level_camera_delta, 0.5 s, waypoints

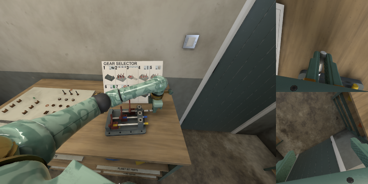R 509 44 210, 0 100 0, -93 0 36, 110. L 103 478 369, 0 100 1, 6 1 -100, 11. Base. Camera 524, 0 66 75, 100 0 0

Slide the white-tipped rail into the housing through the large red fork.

R500500500 L450501497500500500489 B500500500
